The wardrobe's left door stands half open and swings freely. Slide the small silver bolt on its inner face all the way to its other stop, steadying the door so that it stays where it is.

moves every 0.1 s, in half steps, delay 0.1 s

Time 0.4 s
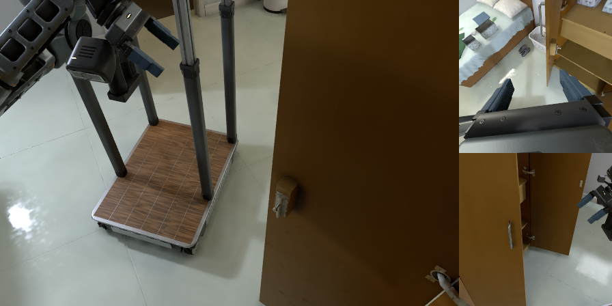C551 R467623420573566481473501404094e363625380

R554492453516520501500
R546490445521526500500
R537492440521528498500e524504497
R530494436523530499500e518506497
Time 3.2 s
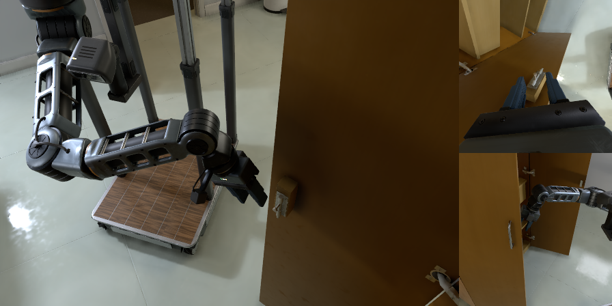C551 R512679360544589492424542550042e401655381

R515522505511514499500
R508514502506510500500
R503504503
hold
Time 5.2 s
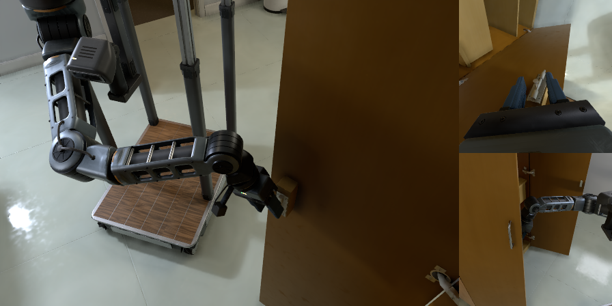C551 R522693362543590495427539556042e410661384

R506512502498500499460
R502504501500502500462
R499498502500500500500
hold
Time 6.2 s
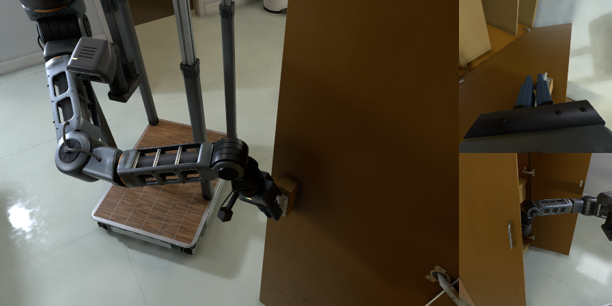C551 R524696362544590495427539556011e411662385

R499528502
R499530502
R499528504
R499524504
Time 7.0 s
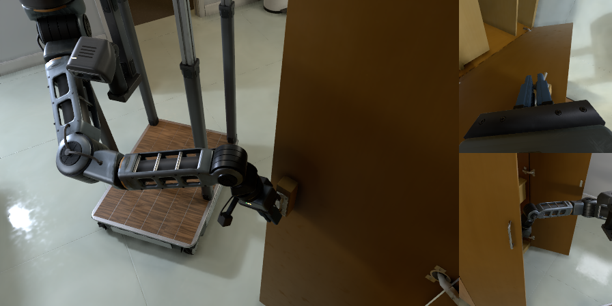C551 R524701362545589495427540556011e410665385

hold
R499510502
R499500504499502504515
R499498504
hold
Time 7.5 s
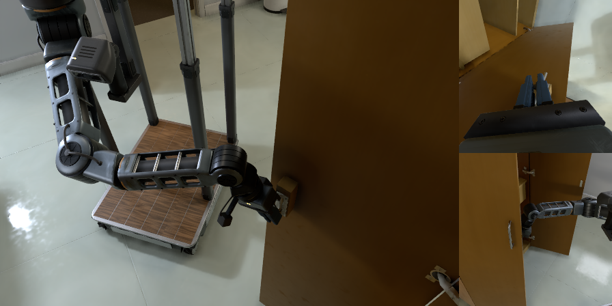C551 R524701362545589495427540556011e410665385

hold
R498496501
hold
R498494501500500500540
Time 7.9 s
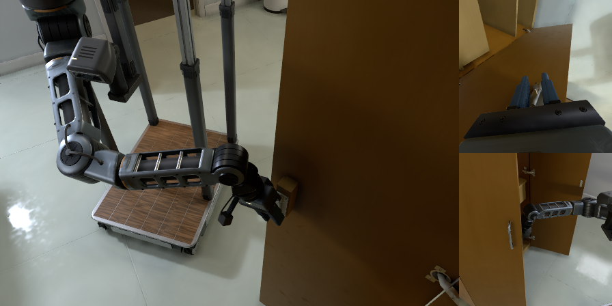C551 R524701362544590494427539556026e410664385

R491484502500500500540
R483470501500500500540e489498497
R467452499500500500540
R455440497500498500540
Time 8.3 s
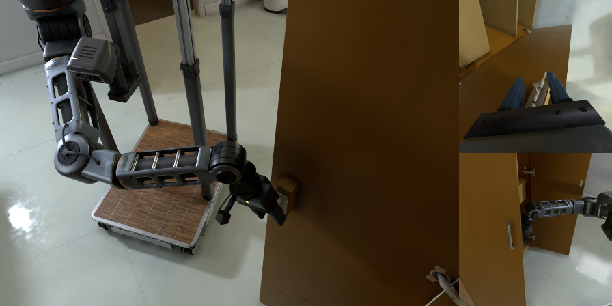C551 R522698362544590494427539556053e409664385

R445428490500500500532
R438430486500500500500
R438438484
R444452483
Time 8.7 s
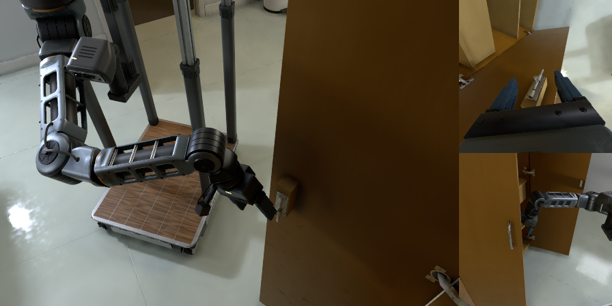C551 R509684359544590494427539556084e398658381

R458466487
R473480492
R489488497
R496494501
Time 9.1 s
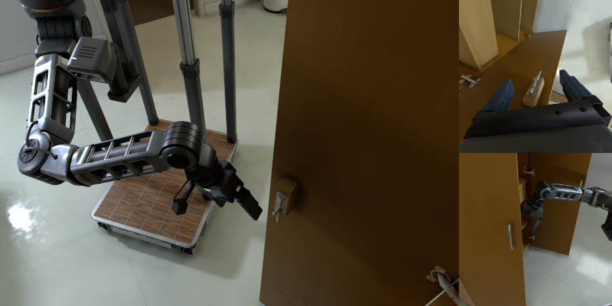C551 R502678356544590495427539556094e393656380

hold
hold
R499496502
hold
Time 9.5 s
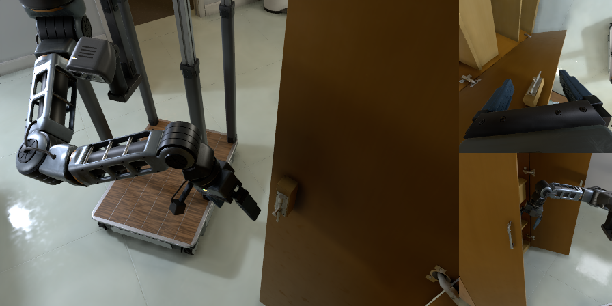C551 R501678356544590495427539556094e393656380

hold
R499496502
hold
hold
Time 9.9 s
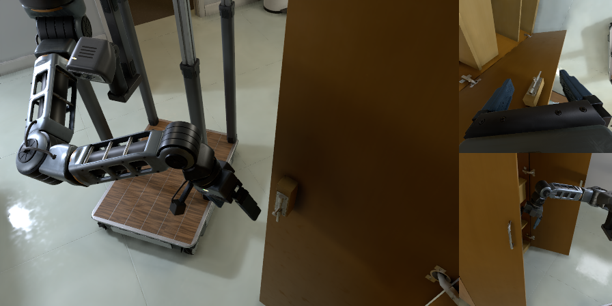C551 R502678356544590495427539556094e393656380

hold
hold
hold
hold
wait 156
done
